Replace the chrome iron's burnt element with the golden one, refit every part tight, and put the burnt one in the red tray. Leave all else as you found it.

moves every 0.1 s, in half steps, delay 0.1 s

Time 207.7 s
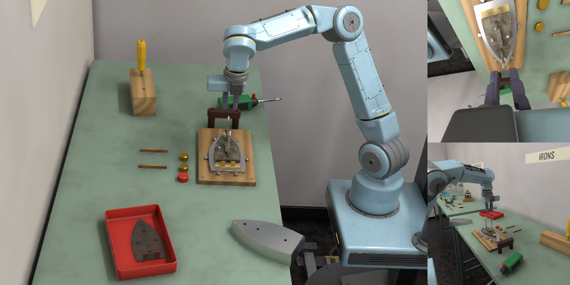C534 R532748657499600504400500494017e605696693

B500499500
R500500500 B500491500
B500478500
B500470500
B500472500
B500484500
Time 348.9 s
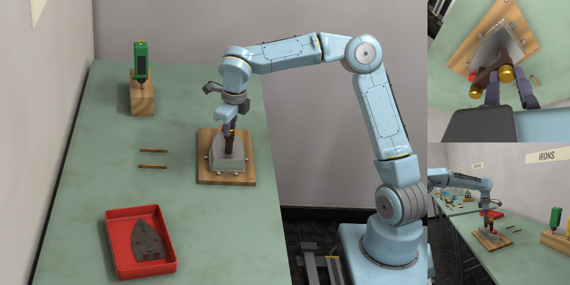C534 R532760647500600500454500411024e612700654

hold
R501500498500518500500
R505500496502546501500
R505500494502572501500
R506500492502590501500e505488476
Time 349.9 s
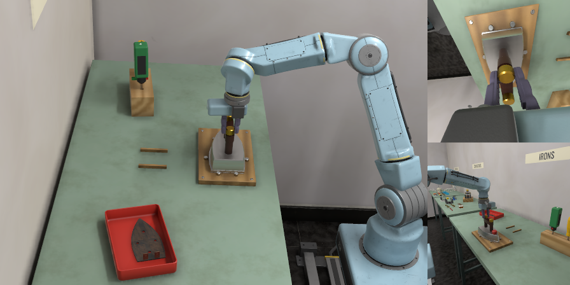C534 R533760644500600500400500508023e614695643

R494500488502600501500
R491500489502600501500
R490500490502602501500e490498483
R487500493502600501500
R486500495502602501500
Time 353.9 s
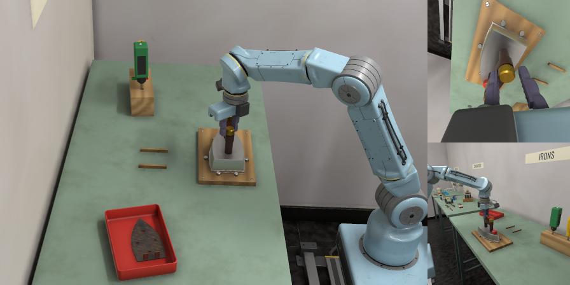C534 R532760646501600500422500438031e600694605

R497502508500434500500
R493502510500412500500
R490500507498400499500
R486500502498396499500
R486500499498394499500
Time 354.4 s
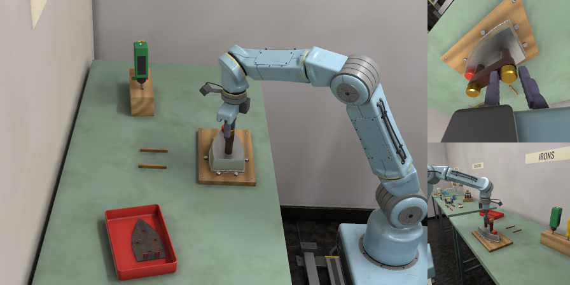C534 R531761648501600500476500403031e600694607

R487498498498392499500
R488500496498392499500
R489500492500390500500
R491500489500390500500
R494500488498390499500
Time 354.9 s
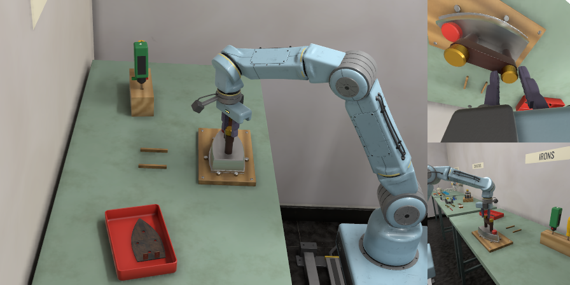C534 R527760647500600501578500437031e600694613

R495500489498390499500
R498500486498390499500
R501500486498390499500
R504502488498390499500
R507500490500394500500
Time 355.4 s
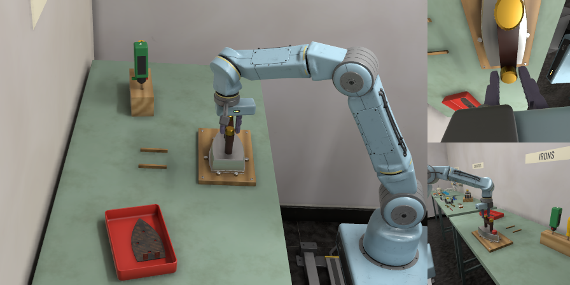C534 R527760643500600500593500536031e602693617

R508500489500396500500
R510500490498396499500
R512500494498396499500
R512500497500396500500
R513500499500400500500
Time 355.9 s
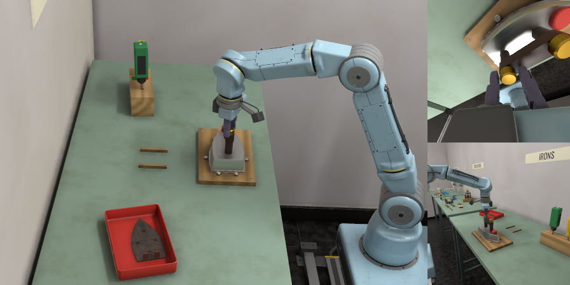C534 R529761641500600500529500596031e606692619

R512500501498400499500
R512500504498398499500
R511500505500400500500
R510500507500400500500
R509500509498400499500
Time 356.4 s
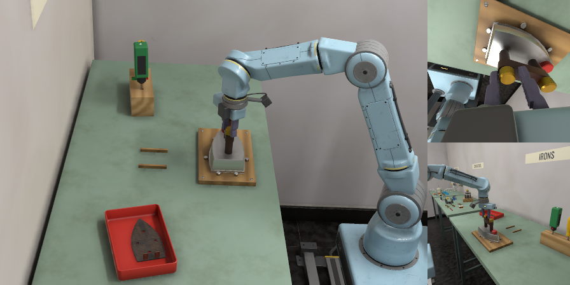C534 R532761642500600500439500579031e609691622

R506500512498406499500
R505500511500410500500
R502500511500408500500e507502525
R499498512498404499500
R498500513498400499500
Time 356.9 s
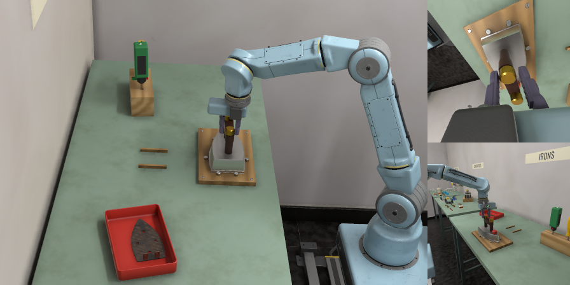C534 R534760645500600500400500491031e611691629

R493500510498400499500
R493500510498404499500
R495502506498432499500e501508533
R496502502500460500500e505512548
R496502502500474500500e507518562
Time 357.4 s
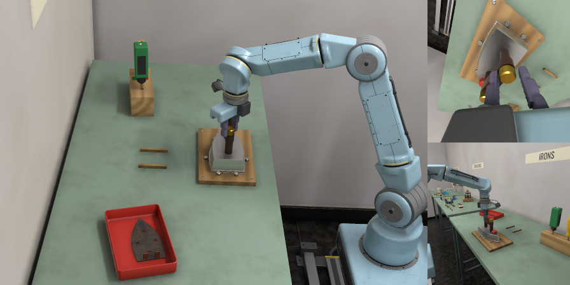C534 R533761647501600500436501423031e611693637

R496500499500478500500e505524568
R496500499500476500500e504530574
R496500499500480500469e501532567
R498498499499490502500
hold
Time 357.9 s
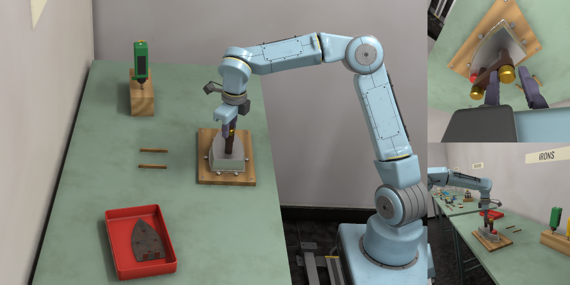C534 R532761647501600501453501412029e612699652

hold
hold
hold
R501500498498508499500
R502500497500534500500
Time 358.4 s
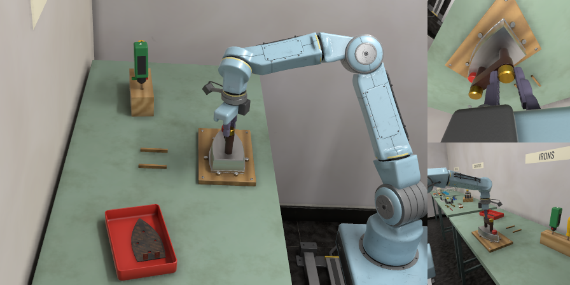C534 R532760647500600500454500411024e613700653

R506500495500562500500
R506500492500584500500e504488481
R505500489500596500500e504488478
R504500488502600501500e501486471
R502500487502600501500
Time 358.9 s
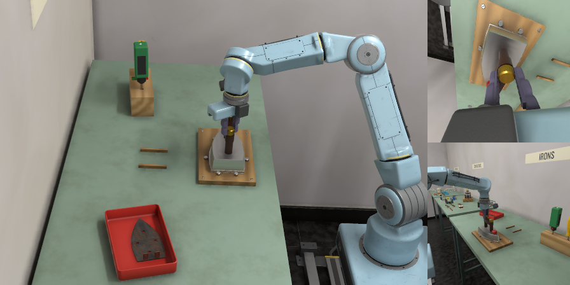C534 R533761646500600500411500454024e613697649

R499500487502600501500
R495500487502600501500
R492500487502600501500
R491500489502600501500
R490500490502600501500e491498481
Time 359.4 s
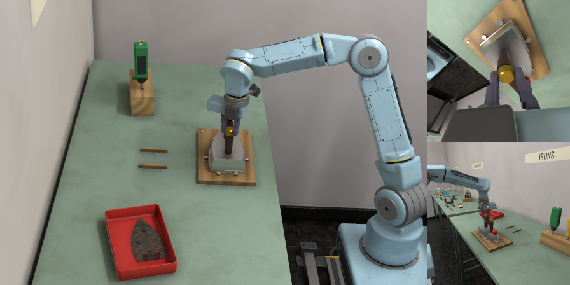C534 R533761643501600500416501555024e612693639

R489500492502600501500e491498486
R486500495502600501500
R485500497503604502500
R486500499503604502500
R486500502502606501500
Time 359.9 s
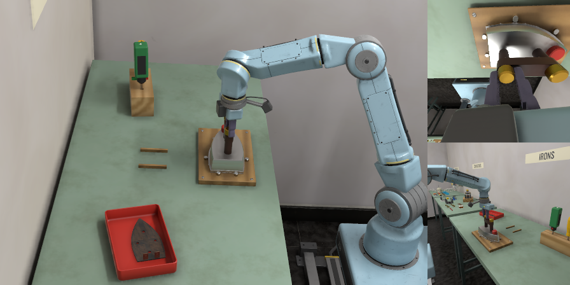C534 R531761641501600499498501600024e610693634

R487500505503606500500
R487500508503606500500
R487500511503604500500e489504492
R491500513504606501500e490504493
R494500515503606500500
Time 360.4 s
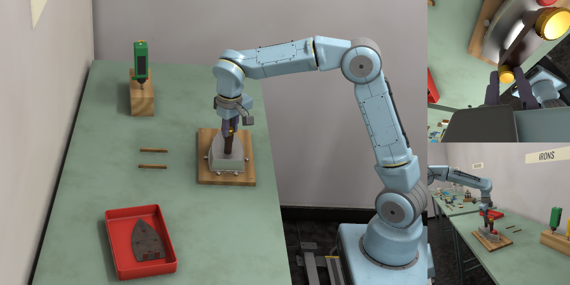C534 R528761642500600499577500564024e607693631

R497500515503604500500
R500500517503606500500
R503500517503606500500
R506500516503606500500
R507498515503604500500
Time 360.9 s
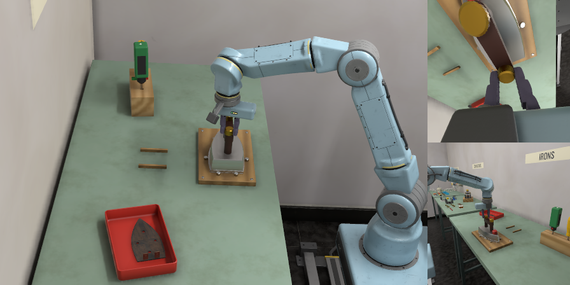C534 R527761645500600499595500469024e605693628

R508498513503606500500
R510498510503606500500e504496491
R513498509502608501500
R514500505502608501500
R512500501502606501500
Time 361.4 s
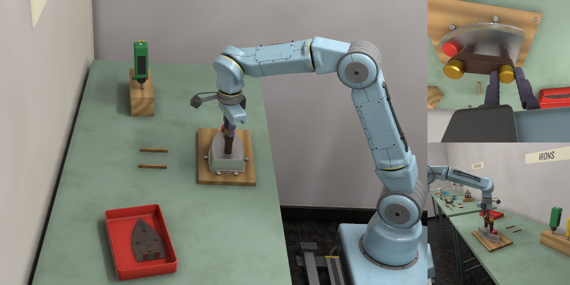C534 R529761647500600500526500403024e605693624

R510500500503604500500
R511500498502602501500
R507500497502578501500e499498474
R506500499503544500500e489500460
R504500498501530498500e483504451
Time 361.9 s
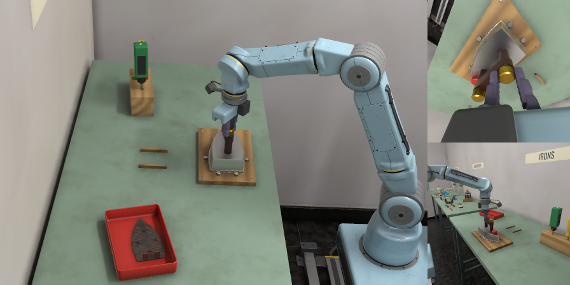C534 R532761647500600499442499419024e606692619

R503500500501526498500e479506450
R503500500501526498500
R503500500502524501500
R502500501502518501500e484510461
hold
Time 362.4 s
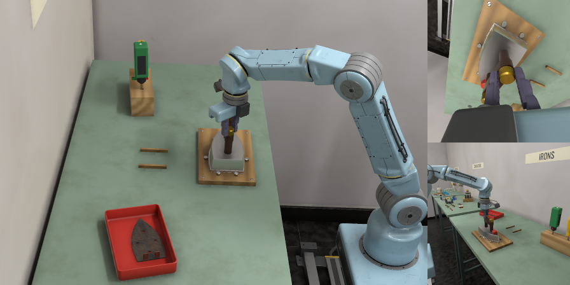C534 R532761646500600500423500436024e601694604

hold
R500498503501502498510
R500498503501500498509
hold
hold
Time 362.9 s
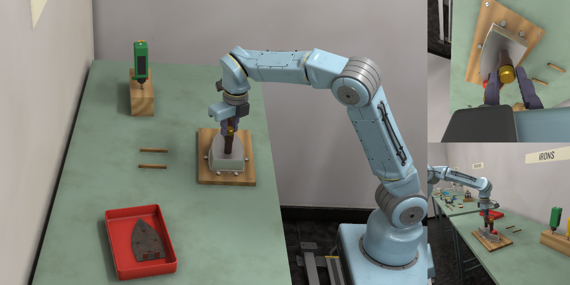C534 R532761647500600500422500437031e600694604

hold
hold
R502476501e501500491
R509450501500502500539e507498480
R527432493e523490472
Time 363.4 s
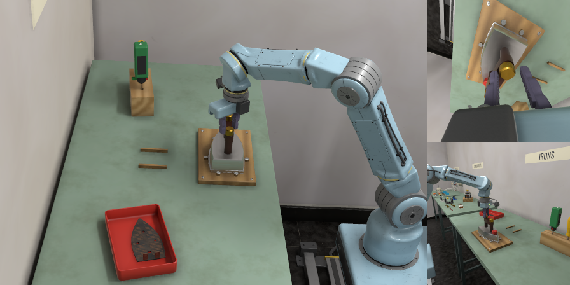C534 R533755647501600500422501438034e601694602

R543426484500500500500e539484466
R554424480e548482468
R555430478e550482472
R549442483e542486479
R537458487e531492485
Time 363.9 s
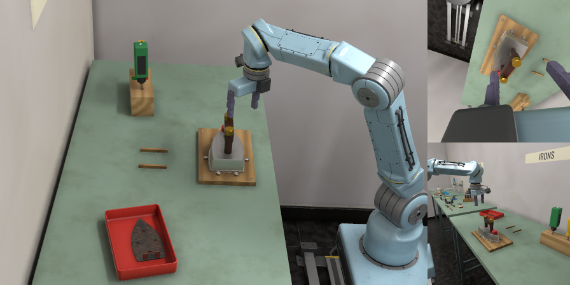C534 R547736642500600500422500438072e613689594

R517478493e516496492
R507494497e502498497
hold
hold
hold
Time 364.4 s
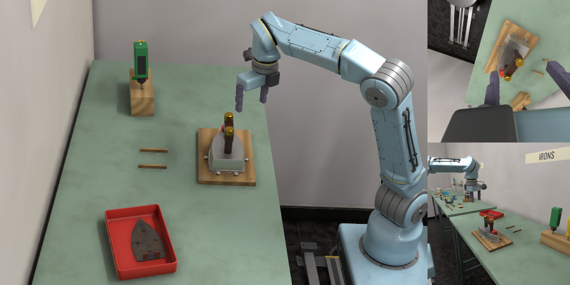C534 R549733641500600500422500438072e615688593

hold
hold
hold
hold
hold
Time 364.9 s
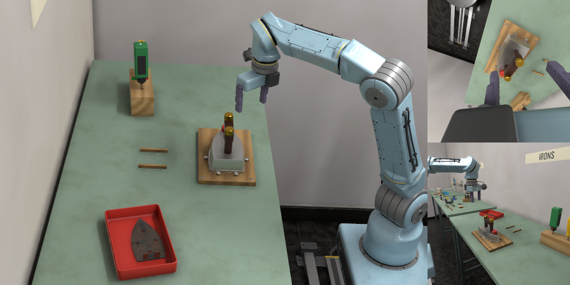C534 R549733641501600500422501438072e615688593

hold
hold
hold
hold
hold
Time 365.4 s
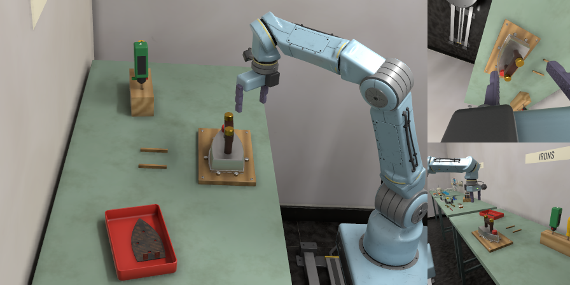C534 R549733641501600500422501438072e615688593

done
